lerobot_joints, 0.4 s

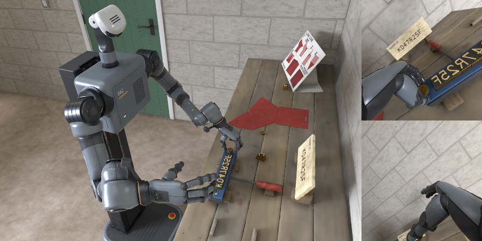R joints 17 17 36 122 75 -77 46, 560 -312 463, 29 94 -16, 95 -27 14, 96, tips 17 -13 122, 29 106 123, 6 107 125, -18 107 121. L joints 0 37 -33 119 4 -72 52, 495 200 90, -2 -1 -100, -99 -11 2, 31, tips 16 -22 124, 26 -70 125, 6 -70 125, -13 -41 62. Torso joints 745. Base. Camera 809 -801 1056, -40 69 -60, 89 45 -8
{"right_j1.pos": 16.5, "right_j2.pos": 17.4, "right_j3.pos": 35.7, "right_j4.pos": 121.6, "right_j5.pos": 74.7, "right_j6.pos": -77.4, "right_j7.pos": 46.1, "right_grip.pos": 100, "right_thumb_x.pos": 16.8, "right_thumb_y.pos": -12.7, "right_thumb_z.pos": 121.9, "right_index_x.pos": 29.1, "right_index_y.pos": 106.0, "right_index_z.pos": 123.5, "right_middle_x.pos": 5.6, "right_middle_y.pos": 107.0, "right_middle_z.pos": 124.6, "right_ring_x.pos": -18.0, "right_ring_y.pos": 106.8, "right_ring_z.pos": 121.1, "left_j1.pos": 0.4, "left_j2.pos": 37.4, "left_j3.pos": -32.9, "left_j4.pos": 119.1, "left_j5.pos": 3.9, "left_j6.pos": -72.4, "left_j7.pos": 51.9, "left_grip.pos": 32, "left_thumb_x.pos": 16.4, "left_thumb_y.pos": -22.3, "left_thumb_z.pos": 124.0, "left_index_x.pos": 25.6, "left_index_y.pos": -69.8, "left_index_z.pos": 124.5, "left_middle_x.pos": 5.6, "left_middle_y.pos": -70.0, "left_middle_z.pos": 124.9, "left_ring_x.pos": -13.3, "left_ring_y.pos": -40.8, "left_ring_z.pos": 61.8, "t1.pos": 745.5, "forward.pos": 0.0, "left.pos": 0.0, "turn_left.pos": 0.0}

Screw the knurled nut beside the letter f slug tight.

{"right_j1.pos": 16.5, "right_j2.pos": 17.5, "right_j3.pos": 36.0, "right_j4.pos": 121.3, "right_j5.pos": 74.9, "right_j6.pos": -77.4, "right_j7.pos": 45.9, "right_grip.pos": 100, "right_thumb_x.pos": 16.8, "right_thumb_y.pos": -12.7, "right_thumb_z.pos": 121.9, "right_index_x.pos": 29.1, "right_index_y.pos": 105.9, "right_index_z.pos": 123.5, "right_middle_x.pos": 5.6, "right_middle_y.pos": 107.0, "right_middle_z.pos": 124.6, "right_ring_x.pos": -18.0, "right_ring_y.pos": 106.8, "right_ring_z.pos": 121.1, "left_j1.pos": -2.8, "left_j2.pos": 37.2, "left_j3.pos": -33.7, "left_j4.pos": 121.5, "left_j5.pos": 0.2, "left_j6.pos": -70.7, "left_j7.pos": 53.0, "left_grip.pos": 33, "left_thumb_x.pos": 16.5, "left_thumb_y.pos": -21.7, "left_thumb_z.pos": 124.0, "left_index_x.pos": 25.2, "left_index_y.pos": -69.9, "left_index_z.pos": 124.5, "left_middle_x.pos": 5.6, "left_middle_y.pos": -70.1, "left_middle_z.pos": 124.8, "left_ring_x.pos": -13.3, "left_ring_y.pos": -40.8, "left_ring_z.pos": 65.8, "t1.pos": 745.5, "forward.pos": 0.0, "left.pos": 0.0, "turn_left.pos": 0.0}
